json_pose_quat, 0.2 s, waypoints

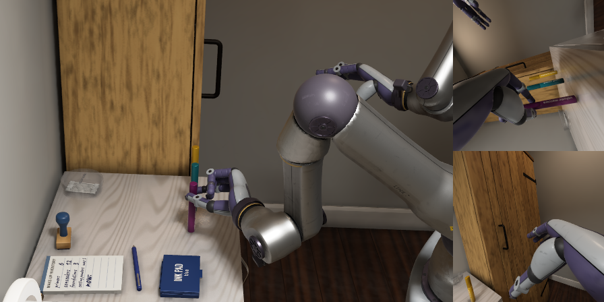R 435 -46 237, 75 38 -54, 64 -63 45, 106, tips 16 -12 136, 28 115 137, 5 116 138, -18 116 134. L 547 296 101, 96 15 -25, -21 94 -28, 0, tips 15 -36 137, 23 -63 139, 6 -33 86, -11 -28 77. Camera -150 1278 843, 48 -74 -47, -82 -57 6
{"right": {"position": [0.435, -0.046, 0.237], "rotation": [0.023, 0.765, 0.431, 0.479], "gripper": 0.106, "thumb": [0.016, -0.012, 0.136], "index": [0.028, 0.115, 0.137], "middle": [0.005, 0.116, 0.138], "ring": [-0.018, 0.116, 0.134]}, "left": {"position": [0.547, 0.296, 0.101], "rotation": [0.612, -0.172, 0.770, -0.042], "gripper": 0.000, "thumb": [0.015, -0.036, 0.137], "index": [0.023, -0.063, 0.139], "middle": [0.006, -0.033, 0.086], "ring": [-0.011, -0.028, 0.077]}}

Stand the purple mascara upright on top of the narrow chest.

{"left": {"position": [0.547, 0.296, 0.096], "rotation": [0.608, -0.169, 0.775, -0.037], "thumb": [0.016, -0.043, 0.136], "index": [0.022, -0.055, 0.137], "middle": [0.005, -0.033, 0.088], "ring": [-0.011, -0.028, 0.076]}}
